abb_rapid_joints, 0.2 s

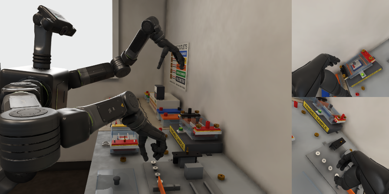R joints 96 69 -90 129 62 -62 50, 443 -223 100, 1 2 -100, 95 30 2, 22, tips 15 28 124, 23 65 125, 7 66 125, -10 40 66, -21 39 60. L joints 108 22 -51 74 58 -108 39, 587 144 386, 0 0 -100, -100 0 0, 96, tips 15 12 123, 21 -106 124, 4 -106 125, -13 -107 122, -28 -104 102. Torso joints 223. Base. Camera 326 -903 442, 13 97 -19, 99 -13 3
T_ROB_R: MoveAbsJ [95.8,69.5,-90.3,129.5,61.9,-62.2,49.7], vmax, fine, tool0;
T_ROB_R: g_MoveTo 22.2;
T_ROB_R: Set_thumb [14.9,28.1,124.3];
T_ROB_R: Set_index [23.4,65.1,125.0];
T_ROB_R: Set_middle [6.7,65.6,125.3];
T_ROB_R: Set_ring [-9.8,40.1,66.0];
T_ROB_R: Set_little [-21.5,38.6,59.6];
T_ROB_L: MoveAbsJ [107.8,21.7,-51.4,74.3,57.9,-108.2,39.1], vmax, fine, tool0;
T_ROB_L: g_MoveTo 96.0;
T_ROB_L: Set_thumb [15.1,12.0,123.1];
T_ROB_L: Set_index [21.1,-105.7,124.2];
T_ROB_L: Set_middle [4.0,-106.2,125.3];
T_ROB_L: Set_ring [-12.5,-106.9,121.5];
T_ROB_L: Set_little [-28.1,-104.4,102.2];
Set_torso [222.5];
Set_base [0.0,0.0,0.0];

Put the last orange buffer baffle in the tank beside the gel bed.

T_ROB_R: MoveAbsJ [94.8,75.4,-89.3,126.5,61.4,-63.2,50.4], vmax, fine, tool0;
T_ROB_R: g_MoveTo 22.4;
T_ROB_R: Set_thumb [15.2,28.3,124.0];
T_ROB_R: Set_index [23.4,65.3,125.0];
T_ROB_R: Set_middle [6.7,65.8,125.3];
T_ROB_R: Set_ring [-9.9,40.2,66.1];
T_ROB_R: Set_little [-21.2,38.5,59.7];
T_ROB_L: MoveAbsJ [107.8,21.7,-51.4,74.2,57.9,-108.2,39.0], vmax, fine, tool0;
Set_base [-0.1,0.2,0.0];
